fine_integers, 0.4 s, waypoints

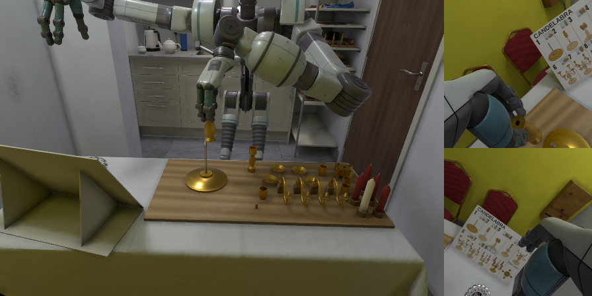R 604 -510 488, 0 0 -100, 100 0 0, 119, tips 21 -14 152, 30 130 154, 6 130 155. L 648 -62 279, 0 0 -100, -99 12 0, 21, tips 21 -37 153, 34 -78 155, 9 -77 154. Base. Camera 1419 96 565, -88 -14 -46, -16 99 1
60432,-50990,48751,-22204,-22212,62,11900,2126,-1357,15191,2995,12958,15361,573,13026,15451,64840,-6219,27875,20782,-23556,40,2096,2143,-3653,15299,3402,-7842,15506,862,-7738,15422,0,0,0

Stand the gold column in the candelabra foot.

60392,-50947,48841,-22217,-22211,-3,11900,2125,-1353,15192,2996,12954,15362,572,13023,15453,63296,-8702,27748,20668,-23650,20,703,2429,-6260,14458,3160,-6363,15017,816,-6564,14933,-17,-7,0
